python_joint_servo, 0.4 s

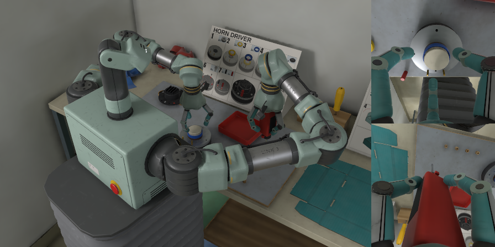R joints 90 38 -72 111 -133 136 123, 449 -172 1053, -1 0 -100, 17 99 0, 41, tips 0 -28 144, 26 13 145, -25 13 145. L joints 87 36 -95 119 -128 103 0, 424 140 913, 0 0 -100, 64 -77 0, 71, tips 0 44 146, 38 -22 146, -37 -22 146. Torso joints 372. Base. Camera -456 -784 1986, 51 57 -64, 71 -70 -5
right.servo_j([1.578, 0.663, -1.258, 1.942, -2.330, 2.370, 2.155])
right.gripper.move(0.041)
right.move_thumb(0.000, -0.028, 0.144)
right.move_index(0.026, 0.013, 0.145)
right.move_middle(-0.025, 0.013, 0.145)
left.servo_j([1.520, 0.636, -1.658, 2.070, -2.234, 1.799, -0.002])
left.gripper.move(0.071)
left.move_thumb(0.000, 0.044, 0.146)
left.move_index(0.038, -0.022, 0.146)
left.move_middle(-0.037, -0.022, 0.146)
torso.move(0.372)
base.move(0.000, 0.000, 0.000)

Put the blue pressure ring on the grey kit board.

right.servo_j([1.580, 0.663, -1.257, 1.942, -2.329, 2.372, 2.155])
right.gripper.move(0.026)
right.move_thumb(0.000, -0.004, 0.133)
right.move_index(-0.008, -0.005, 0.124)
right.move_middle(0.008, -0.004, 0.124)
left.servo_j([1.510, 0.618, -1.656, 2.077, -2.242, 1.799, 0.025])
left.gripper.move(0.072)
left.move_index(0.039, -0.022, 0.146)
left.move_middle(-0.038, -0.022, 0.146)
